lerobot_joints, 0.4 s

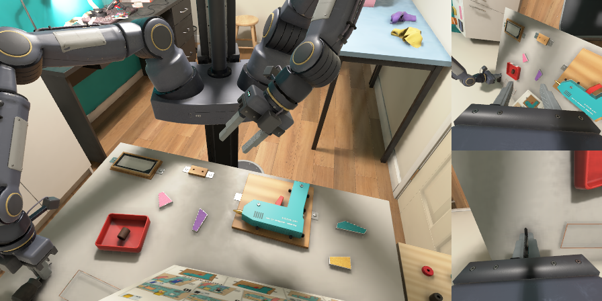R joints 41 66 32 61 -61 53 24, 598 -438 15, 13 -5 -99, 33 94 -1, 5. L joints -3 29 8 112 27 37 -11, 425 21 229, 3 -64 -77, 0 77 -64, 56. Torso joints 557. Base. Camera 850 -16 616, -72 2 -70, 6 100 -2
{"right_j1.pos": 40.6, "right_j2.pos": 65.8, "right_j3.pos": 32.4, "right_j4.pos": 60.7, "right_j5.pos": -60.7, "right_j6.pos": 53.4, "right_j7.pos": 24.3, "right_grip.pos": 5, "left_j1.pos": -3.1, "left_j2.pos": 28.7, "left_j3.pos": 7.9, "left_j4.pos": 112.1, "left_j5.pos": 26.6, "left_j6.pos": 36.7, "left_j7.pos": -10.9, "left_grip.pos": 51, "t1.pos": 557.4, "forward.pos": 0.0, "left.pos": 0.0, "turn_left.pos": 0.0}

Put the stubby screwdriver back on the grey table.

{"right_j1.pos": 40.6, "right_j2.pos": 65.9, "right_j3.pos": 32.4, "right_j4.pos": 60.5, "right_j5.pos": -60.6, "right_j6.pos": 53.5, "right_j7.pos": 24.2, "right_grip.pos": 20, "left_j1.pos": -3.1, "left_j2.pos": 28.7, "left_j3.pos": 7.9, "left_j4.pos": 112.1, "left_j5.pos": 26.6, "left_j6.pos": 36.7, "left_j7.pos": -10.9, "left_grip.pos": 51, "t1.pos": 557.4, "forward.pos": 0.0, "left.pos": 0.0, "turn_left.pos": 0.0}
